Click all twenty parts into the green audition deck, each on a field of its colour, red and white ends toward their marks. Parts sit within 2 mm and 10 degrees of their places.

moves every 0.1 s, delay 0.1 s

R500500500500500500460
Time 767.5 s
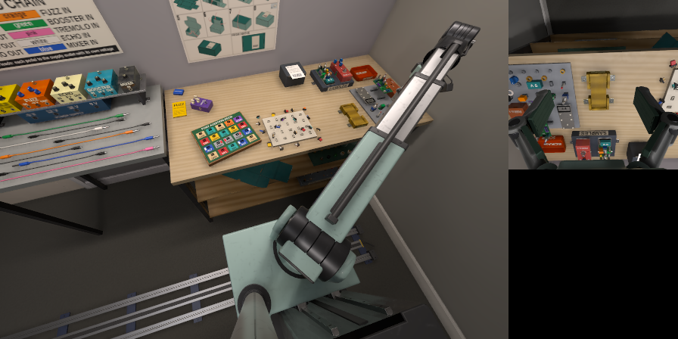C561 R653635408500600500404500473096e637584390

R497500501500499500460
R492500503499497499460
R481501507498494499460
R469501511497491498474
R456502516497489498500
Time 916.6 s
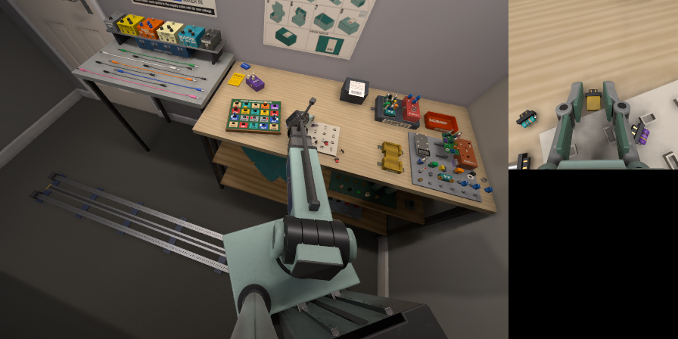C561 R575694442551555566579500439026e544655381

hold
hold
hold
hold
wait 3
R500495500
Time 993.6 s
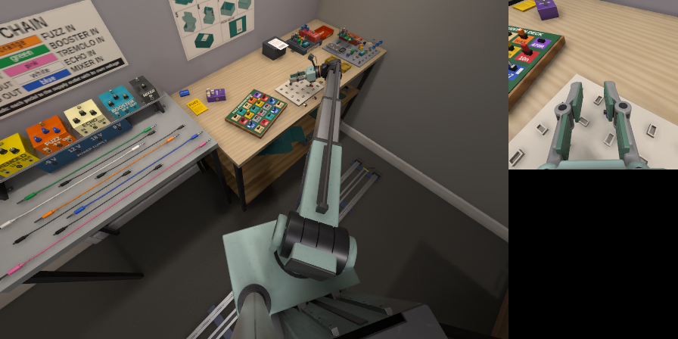C561 R557682509410541517519500598028e601655477

R504507509500497499500
hold
hold
R500500500
hold
hold
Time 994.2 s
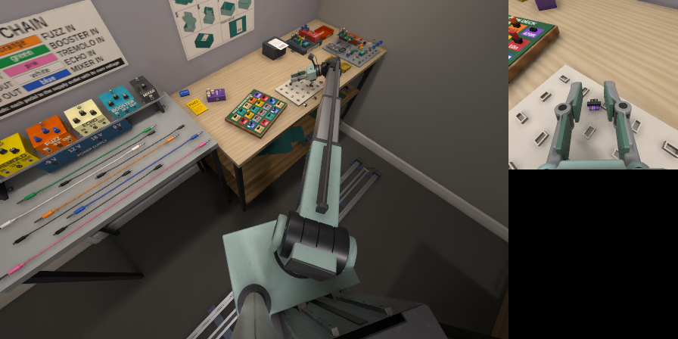C561 R558684513410542514515500599028e602657481

R499505500
R498510500
R498514500
R499514501
R500511500
R500508500
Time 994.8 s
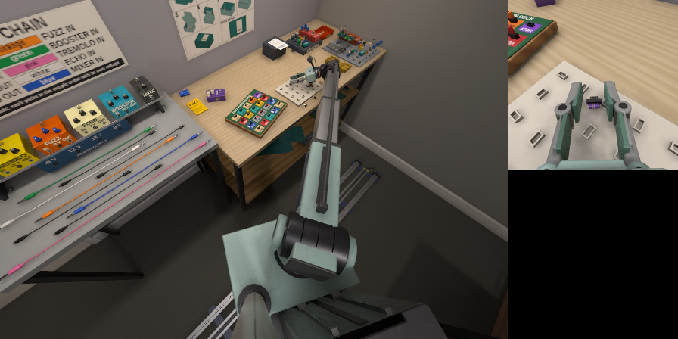C561 R558689513410542514515500599028e601661481

R500505500
hold
hold
R500500500500499499472
hold
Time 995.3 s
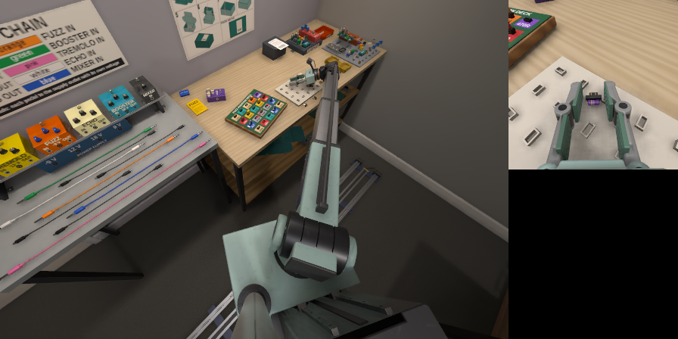C561 R558690513410542514515500599028e601662481

hold
R500500500500500500500
hold
hold
hold
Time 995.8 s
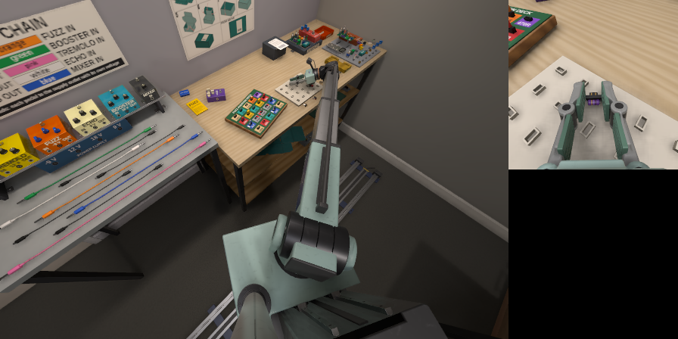C561 R558690513410542513515500599021e601662481

hold
R500495500
R500489500
R498482499498501496500
R495480498497502492500
R488483495495503486500
R481489492493504481500
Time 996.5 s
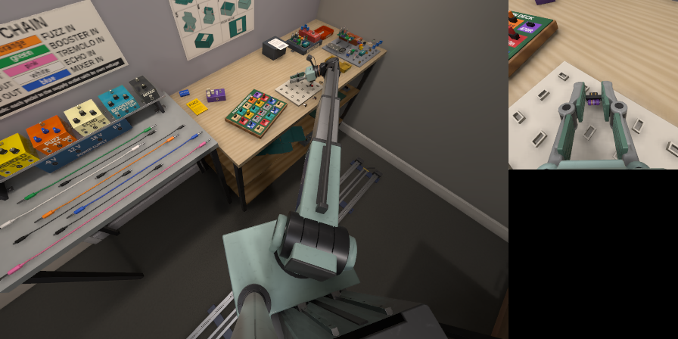C561 R557685512413547513516501599021e598653480

R474493488492505478500
R469496486491506477500
R466497484491506477500
R464498484491505477500
R463498484491505477500
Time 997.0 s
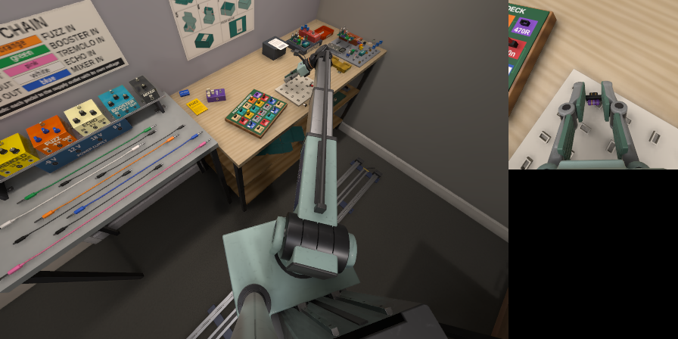C561 R545682507433574512525507597021e575637475

R464498484491505477500
R464498484491505477500
R464498484492505477500
R463498484492505477500
R463499484491505477500
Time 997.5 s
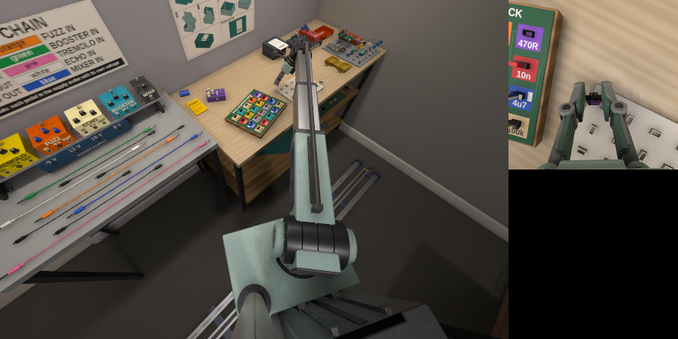C561 R530681500462593505535509593021e546627472

R463500485491505477500
R463499485491505477500
R463499485491505477500
R463500485491505477500
R463501485491505477500
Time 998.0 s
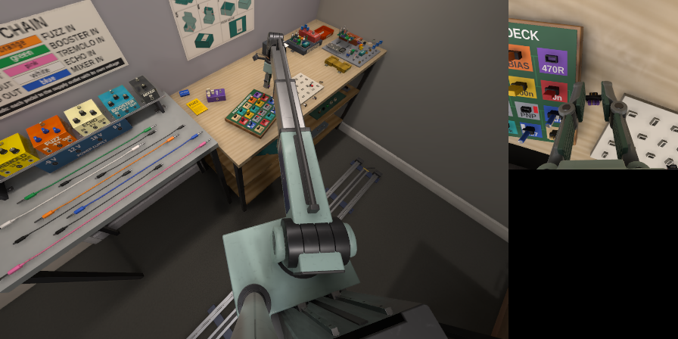C561 R514681494495600494544508589021e515624472

R465503486491505477500
R469506487491505477500
R474510490492505478500
R481510493493504481500
R487508496495503486500
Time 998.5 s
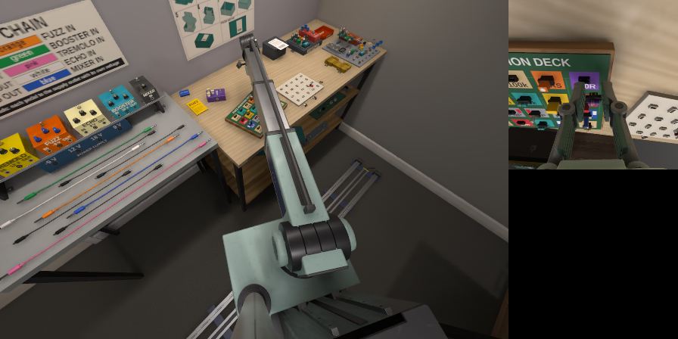C561 R501683488527594481553502585021e489630475

R493505498497502492500
hold
hold
hold
R500503499
R501505499
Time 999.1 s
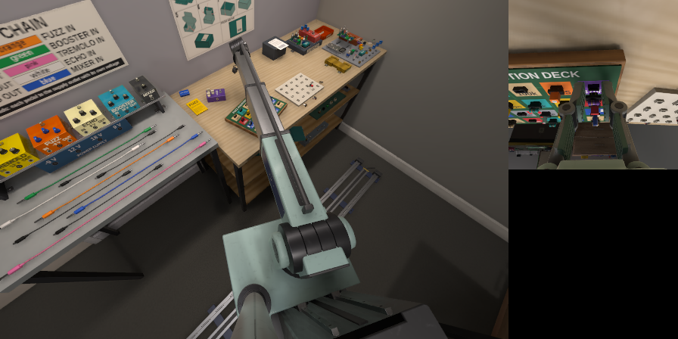C561 R498685487536590477555500584021e484632476

R501507499
R501506500
hold
hold
R500502500
